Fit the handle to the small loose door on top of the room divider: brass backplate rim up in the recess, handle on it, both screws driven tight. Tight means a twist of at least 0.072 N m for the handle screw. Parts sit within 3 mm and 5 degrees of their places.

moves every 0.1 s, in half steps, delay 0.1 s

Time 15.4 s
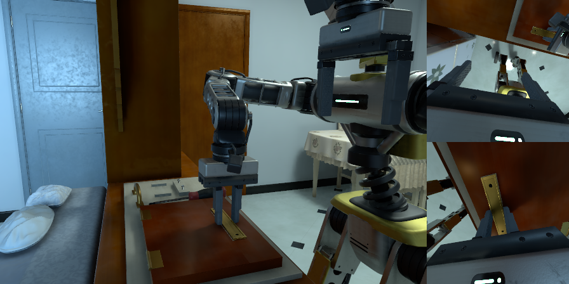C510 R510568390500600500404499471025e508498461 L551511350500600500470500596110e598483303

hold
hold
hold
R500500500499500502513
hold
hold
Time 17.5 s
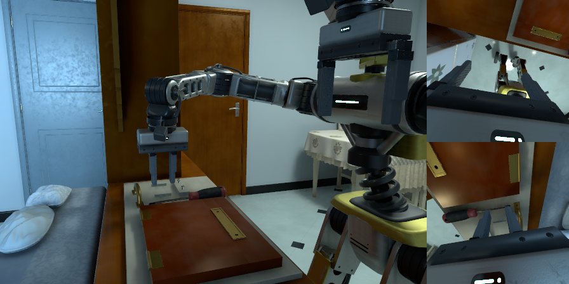C510 R470556422497599510406500467032e507494479 L551511350500600500470500596110e597483303

R426506561506498502500
R441504549505498503500
R458500534503498503500
R473500522
R487502511502500501500
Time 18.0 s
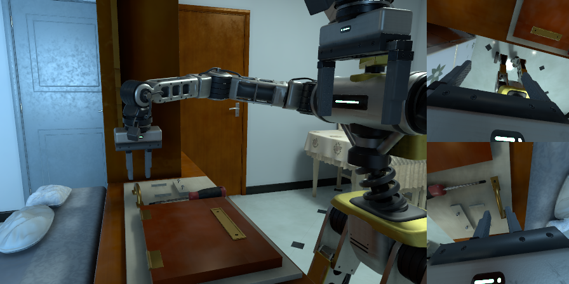C510 R454557436495599513406500466032e506497480 L551511350500600500470500596110e597483303

R495502505
hold
hold
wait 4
R499514498
R499528498
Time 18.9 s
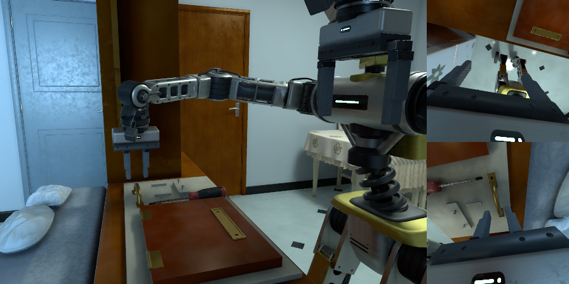C510 R453557437495599514406500465032e506497480 L551511350500600500470500596110e597483303

R500532500
R500526500
R500524500
R500522500
R500514500
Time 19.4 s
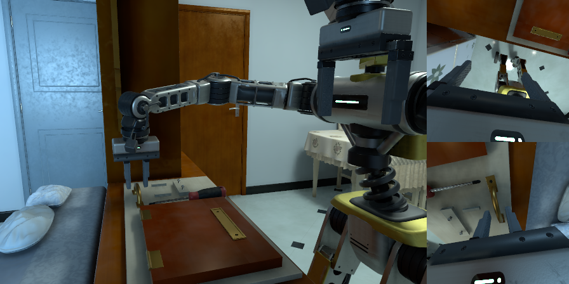C510 R453565436495599514406500465032e506501479 L551511350500600500470500596110e597483303

hold
hold
R500500500500500500468
hold
hold
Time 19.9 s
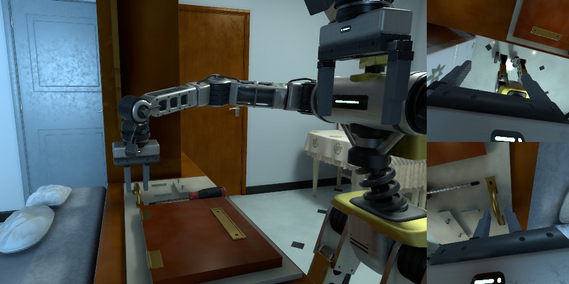C510 R453566436495599514406500465018e506502479 L551511350500600500470500596110e597483303

hold
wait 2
R500474500
R503450497
R520444480
R539458461500502500500
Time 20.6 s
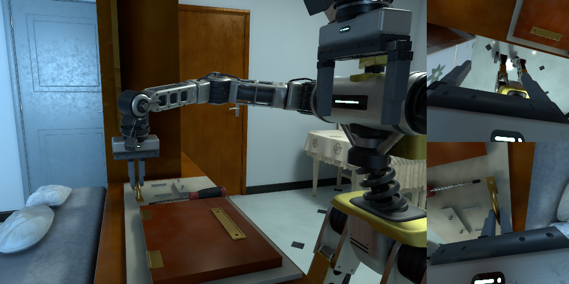C510 R453561436495599514406500465011e506499480 L550511350500600500470500596110e597483303

R562478440
R578494424500502500500e504480478
R586500417500504500500
R587502416
R587504416
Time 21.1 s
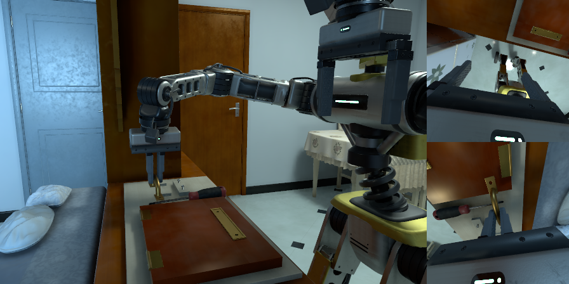C510 R470556420495599514405500468011e507494475 L551511350500600500470500596110e597483303

R587502416500502500500
R586500417500504500500
R583500421
R570502432498502499500
R556502447
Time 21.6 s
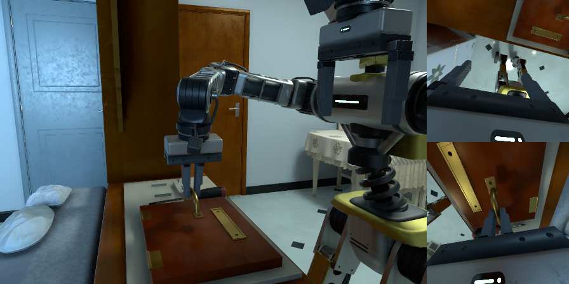C510 R493557397495599515405500470011e509493460 L551511350500600500470500596110e597483303

R536500464
R522500479500502500500
R509500490
hold
hold
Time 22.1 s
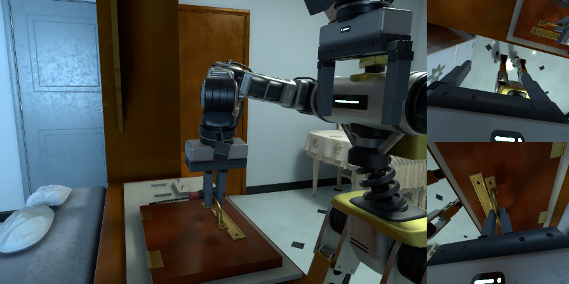C510 R503557388495599514404500471011e511493452 L551511350500600500470500596110e597483303

hold
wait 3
R517500507505500489500
R530504512509500482500
R532508511509500482500
R525510509508500486500
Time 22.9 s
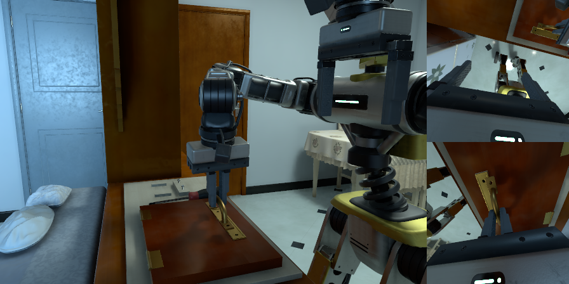C510 R506558390502598517405507471011e511495451 L551511350500600500470500596110e597483303

R514512504506500491500
R506514502
R501510496
R502502492498500499500
R502500494496500499500
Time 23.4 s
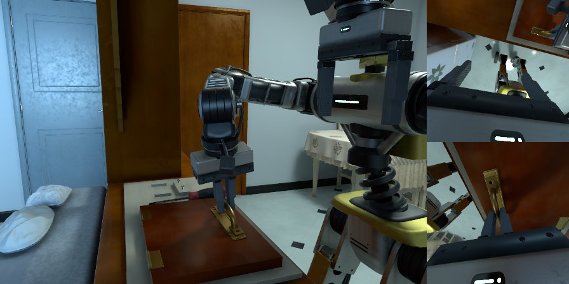C510 R509561391509597522405515472011e512498450 L551511350500600500470500596110e597483303

R501502498494500498500
R496502499
R492502498498500501500
R496502499494500515500
R503502503490500528500
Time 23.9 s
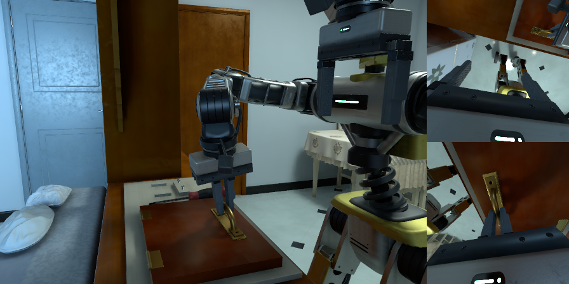C510 R509561390510598519405515471011e511498451 L551511350500600500470500596110e597483303

R505500505492500523500
R503500505498500508500
R501500502
hold
hold
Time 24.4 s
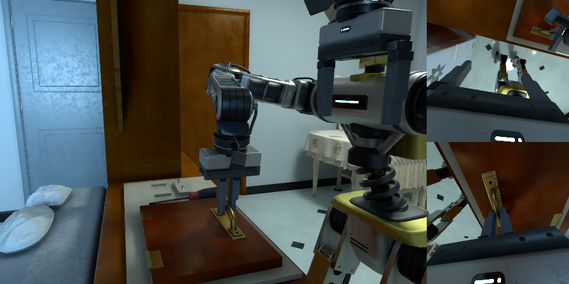C510 R510562391496599514404500471011e511495454 L551511350500600500470500596110e597483303

hold
R500500500500500500515
hold
hold
hold
R499488502
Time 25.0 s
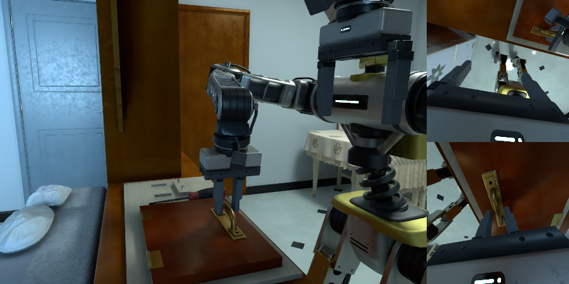C510 R510562391496599514404500471026e511495454 L551511350500600500470500596110e597483303

R498466506
R489462524498500499496
R473478553496500499500e488480561
R460496578495500497500
R457508590495500497500
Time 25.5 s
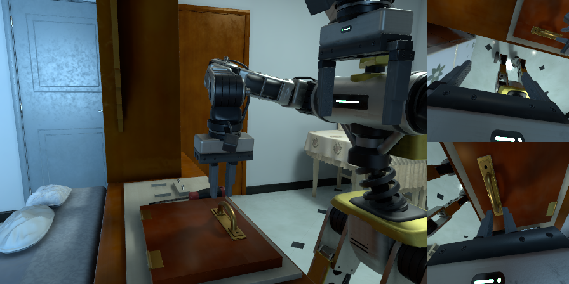C510 R506556398496599512404500471022e509491461 L551511350500600500470500596110e598483303

R456512594494500498500
R456514594494500498500
R456514594494500498500
R454512593494500498500
R457512592495500497500
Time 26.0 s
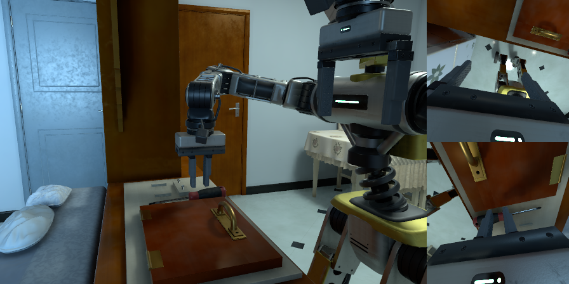C510 R494559424498600506404500471022e507493488 L551511350500600500470500596110e598483303

R457512590495500497500
R462512579494500498500e522508566
R468508564496500499500
R477506546498500499500
R486504529498502499500
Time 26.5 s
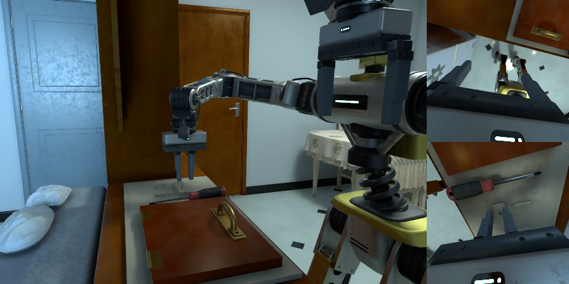C510 R483561445500600501404500471022e513496508 L551511350500600500470500596110e598483303

R493502517
R497500505500500500500
hold
hold
R500500500
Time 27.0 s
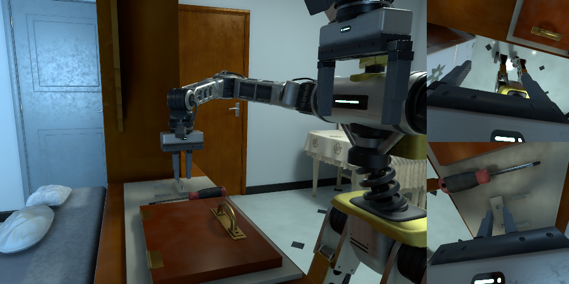C510 R482562447500600500404500471022e514497511 L551511350500600500470500596110e598483303

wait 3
R500514500
R502528501
R502532501
R500526500
R500514500
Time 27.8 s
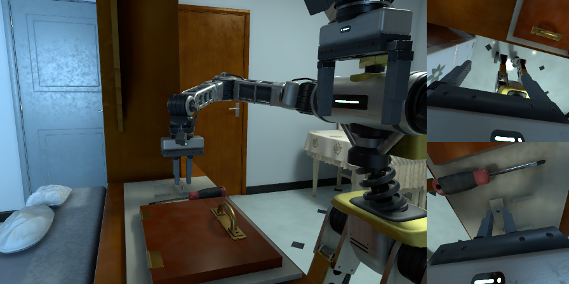C510 R482567448500600500404500471022e514499511 L551511350500600500470500596110e597483303

hold
hold
R500500500500502500478
hold
R500500500500500500500
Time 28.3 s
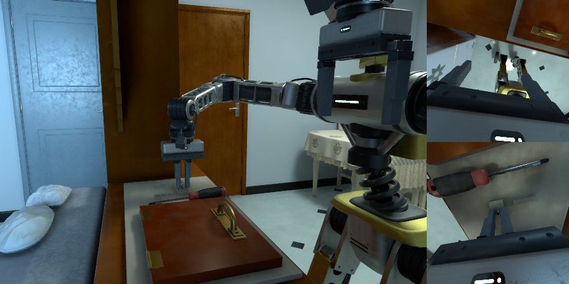C510 R482568448500600500404500472008e514500511 L551511350500600500470500596110e597483303

hold
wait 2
R500486500
R500470500
R502454494
R506448485
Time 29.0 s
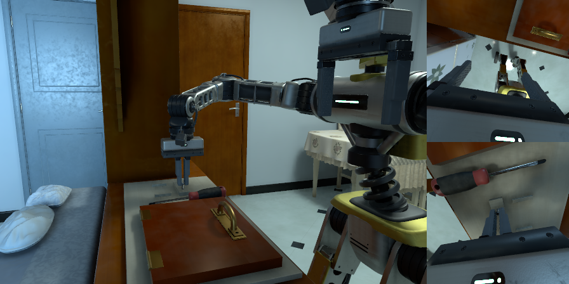C510 R482565448500600500404500472008e514499511 L551511350500600500470500596110e597483303

R517460453
R530478419e478480442
R537492400e475482425
R541496395e477488417
R541498393e480494412
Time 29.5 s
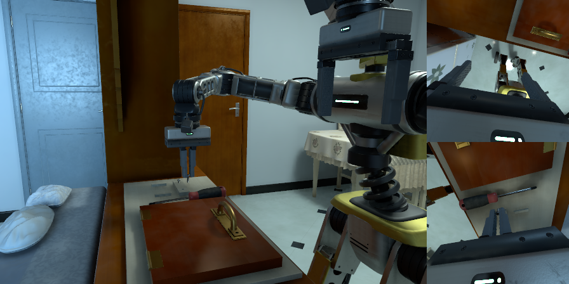C510 R488557432500600501404500472008e510494500 L551511350500600500470500596110e597483303

R541498395498498499500e486496413
R537498406
R531500421
R521500446
R513498466
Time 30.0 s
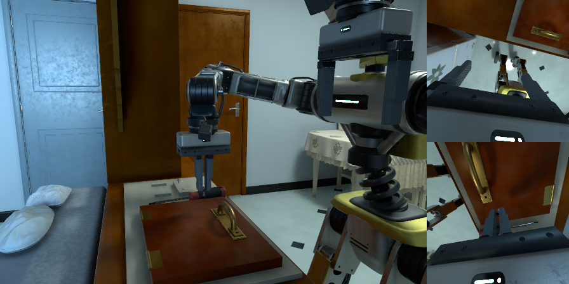C510 R498556406501600500404501471008e507493477 L551511350500600500470500596110e597483303

R506498485
hold
hold
hold
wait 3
R512508503
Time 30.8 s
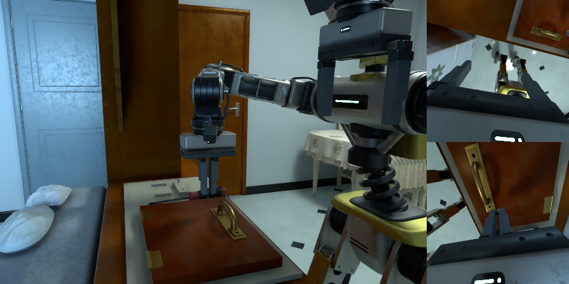C510 R500556402501600500404500471008e507493473 L551511350500600500470500596110e598483303

R525514507
R528518510
R523520508
R514520504
R504518501
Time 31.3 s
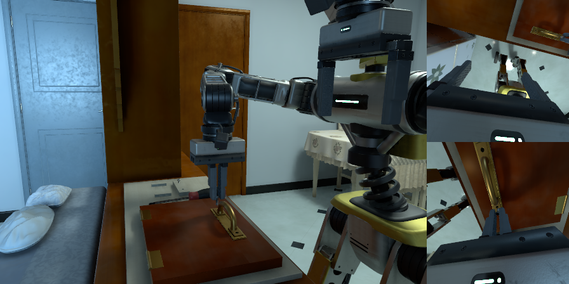C510 R506560404500600500404500471008e507494475 L551511350500600500470500596110e598483303

R500516500
R500512500
R501506498
hold
hold
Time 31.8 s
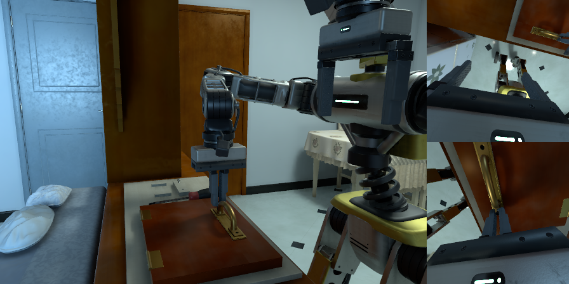C510 R506563404501600500404500471008e506496475 L551511350500600500470500596110e598483303

hold
R500502500
R500504500
R500508500
R500510500
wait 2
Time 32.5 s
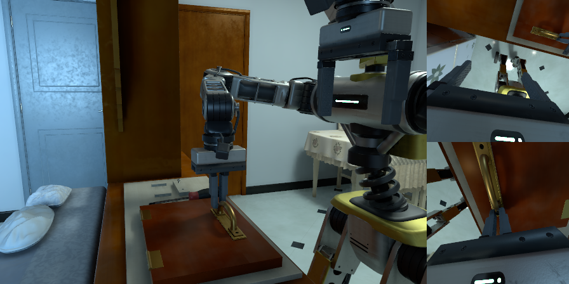C510 R506565404501600500404500471008e506496475 L551511350500600500470500596110e598483303

hold
R498504499
R498508499499500502516
R500508500
hold
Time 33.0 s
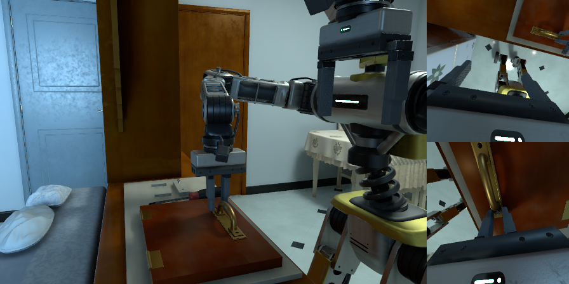C510 R506566403500600500404500471024e506497474 L551511350500600500470500596110e598483303

hold
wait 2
R499476504
R494456513500500500497
R481464540
R466486572
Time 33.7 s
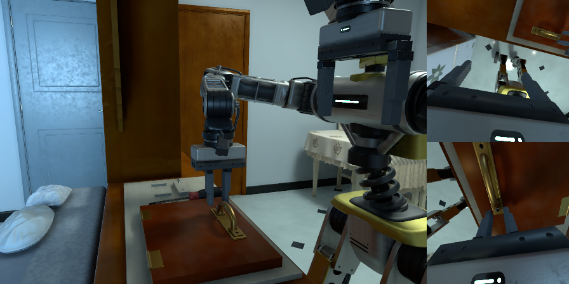C510 R505562405500600499404499471021e506495476 L551511350500600500470500596110e597483303

R457498590501502498500e507498581
R456502594e513496582
R456504594
R456506596
R455506598
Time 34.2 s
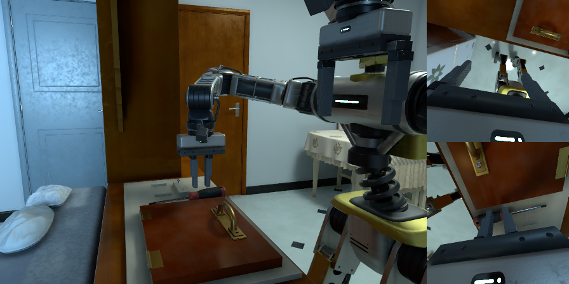C510 R494560427500600499404500472021e509494497 L551511350500600500470500596110e598483303

R456504596
R457504592502500501500
R458504588
R465504576
R474502557
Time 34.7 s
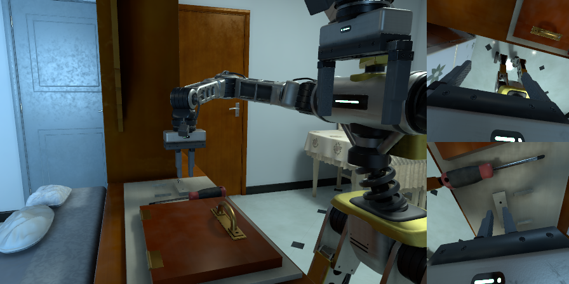C510 R483561452500600500404500472021e516497516 L551511350500600500470500596110e598483303

R482502537
R488500522e506494508
R493500511
hold
hold
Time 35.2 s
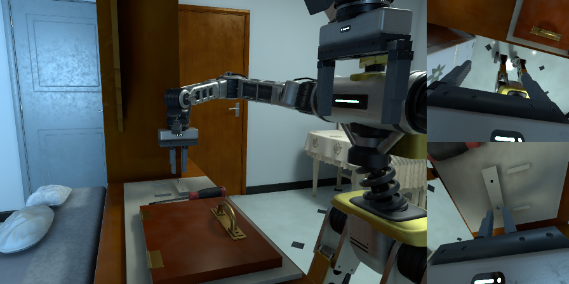C510 R478562462500600500404500472021e519498520 L551511350500600500470500596110e598483303

hold
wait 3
R501514498
R501528498
R500532500
R500526500
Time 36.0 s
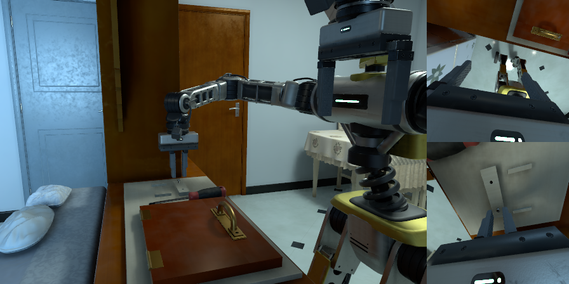C510 R478566462500600500404500472021e519499520 L551511350500600500470500596110e598483303

R502516501
hold
R500500500
R500500500500502500479
hold
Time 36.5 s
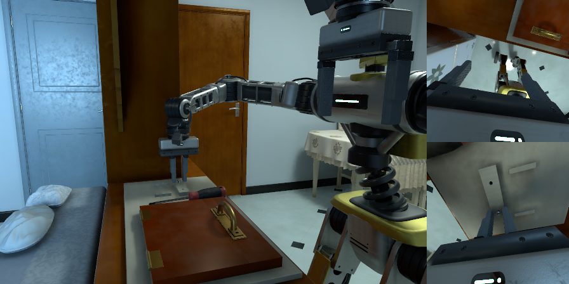C510 R478568462500600500404500472019e519500520 L551511350500600500470500596110e598483303

hold
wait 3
R498484499
R499468498
R502452494
R507448483
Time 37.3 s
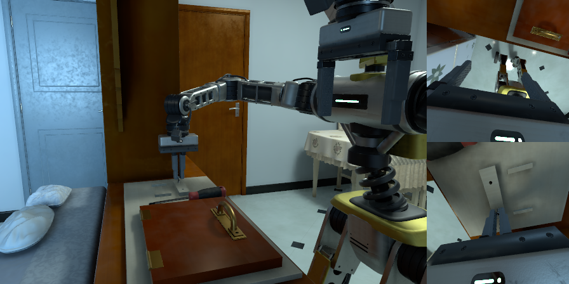C510 R478565462500600500404500472008e519499520 L551511350500600500470500596110e598483303

R516460448
R527480414
R532490397e466482433
R535494391e467482423
R536496389e469486415
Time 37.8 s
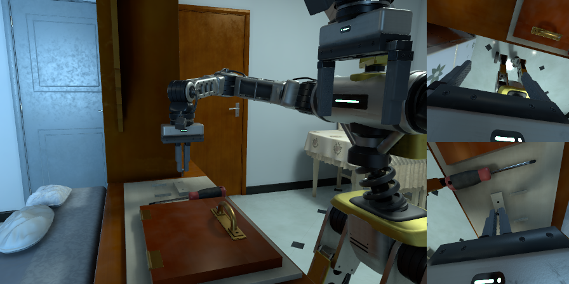C510 R483557446500600500404500472008e514495510 L551511350500600500470500596110e598483303

R534496389
R534496389
R536496389
R536496389
R535496391
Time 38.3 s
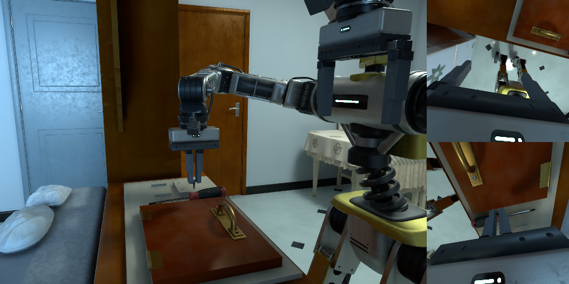C510 R493555416500600501404500472008e507492486 L551511350500600500470500596110e597483303

R537498392498498499500
R539502392e514498400
R540504397
R538504405
R530506427
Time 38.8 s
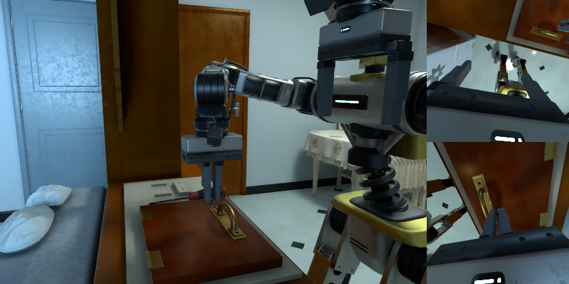C510 R503555387501600500404501472008e510492458 L551511350500600500470500596110e597483303

R519504451
R511502476
hold
hold
hold
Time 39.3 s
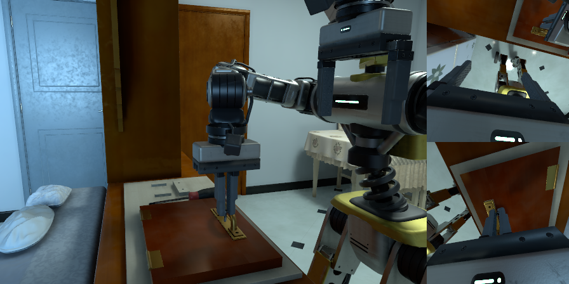C510 R508556375500600500404500472008e514494446 L551511350500600500470500596110e597483303

hold
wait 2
R512508503
R525514507
R529518508
R523520508
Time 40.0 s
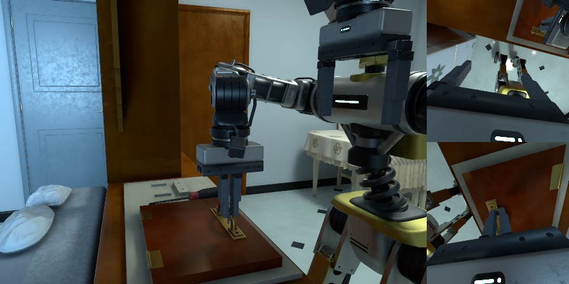C510 R511558376500600500404500472008e513494447 L551511350500600500470500596110e597483303

R512520503
R504518501
R500514500
R500512500
hold
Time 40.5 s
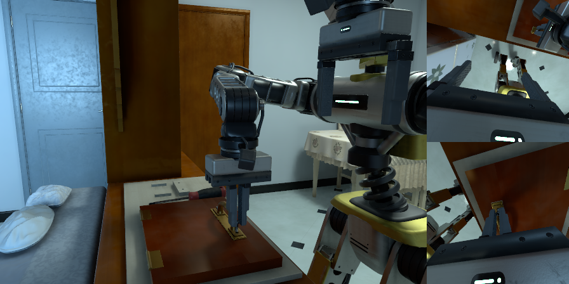C510 R514562377500600500404500472008e513496448 L551511350500600500470500596110e597483303

hold
hold
R500502500
R500504500
R500508500
R500510500
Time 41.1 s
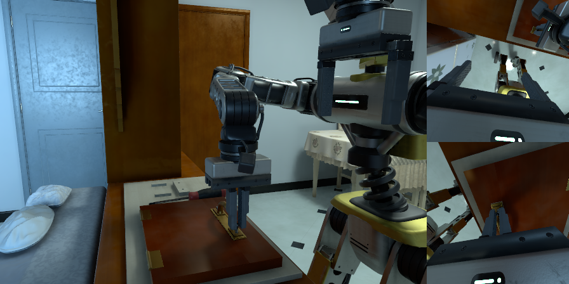C510 R514564377501600500404500472008e513497448 L551511350500600500470500596110e597483303

hold
R500502500
hold
hold
R500504500
R500508500502500501516
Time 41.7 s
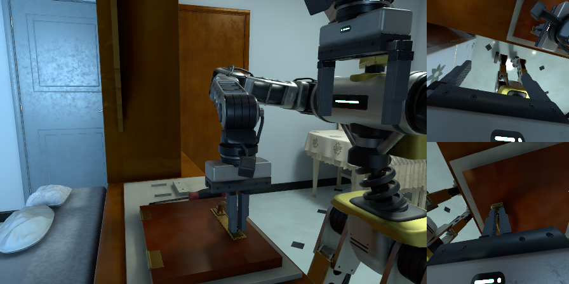C510 R514565377501600500404500472008e513498448 L551511350500600500470500596110e597483303

hold
R500502500500500500500
hold
hold
hold
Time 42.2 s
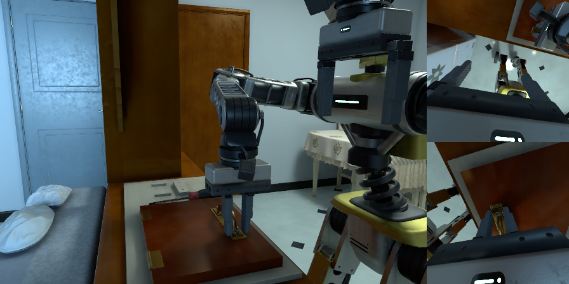C510 R514566377500600500404500472024e513498447 L551511350500600500470500596110e597483303

hold
R499500502
hold
hold
R500500500500498500476
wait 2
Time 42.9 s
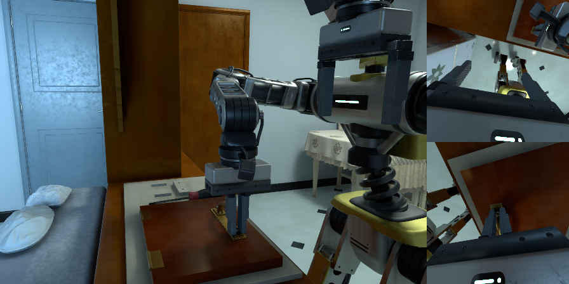C510 R514566377500600500404500471008e513498448 L551511350500600500470500596110e597483303

hold
hold
R498498506
R497498512
R495498511
hold
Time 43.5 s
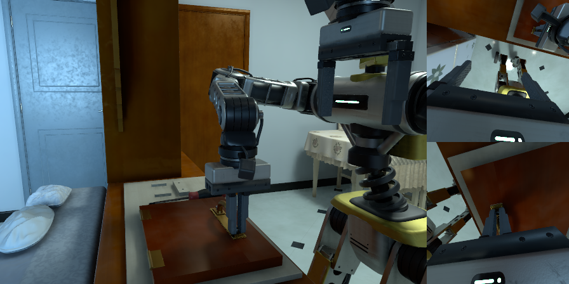C510 R514566378501600500404500471008e512498449 L551511350500600500470500596110e598483303

R497500503
hold
R497502503
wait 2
R497502503500502500516
hold
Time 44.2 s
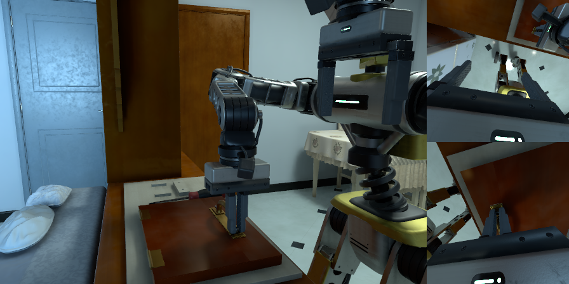C510 R513566378501600500404500471013e512498449 L551511350500600500470500596110e597483303

hold
hold
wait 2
R500474500500498500512
R499448502500496500500
R491440518499484502500
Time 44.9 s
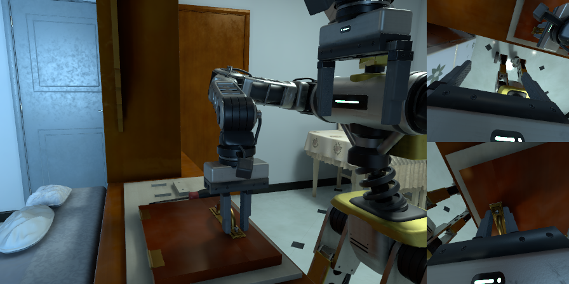C510 R513565378501600500404501471036e512497450 L551511350500600500470500596110e597483303

R483452539500468500500
R471474563500448500500
R464498579502432501500
R462510589502426501500
R462512589501424498500
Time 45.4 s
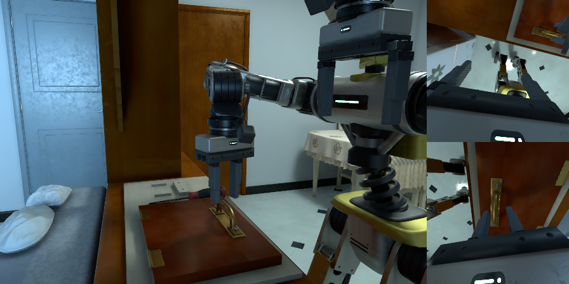C510 R508555391500600500421500438036e508493463 L551511350500600500470500596110e598483303

R462512587501424498500
R462512587500424500500
R462512589502424501500e504506580
R462510587502424501500e508504577
R465510578500430500500
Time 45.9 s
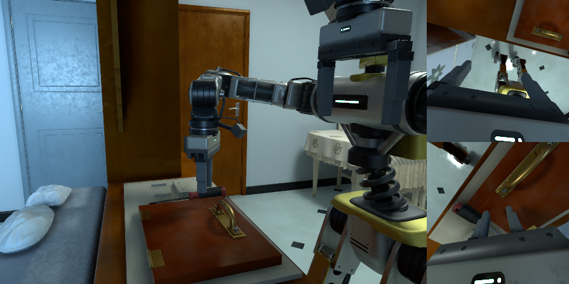C510 R497558415500600500480500402036e507496486 L551511350500600500470500596110e598483303

R470510566500440500500
R479506548502458501500
R488504530502474501500
R494502513500488500500
R497500503500496500500
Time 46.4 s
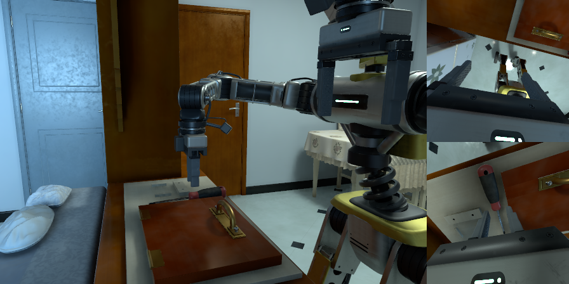C510 R490560431500600500527500404036e509498500 L551511350500600500470500596110e598483303

hold
hold
R500500500
hold
hold
R500520500501502498500
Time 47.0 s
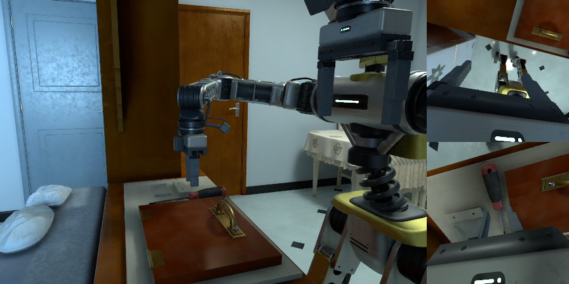C510 R490560431500600500529500404036e509498500 L551511350500600500470500596110e598483303

R502538501
R502540501500502500500
R500532500
R500528500
R500528500
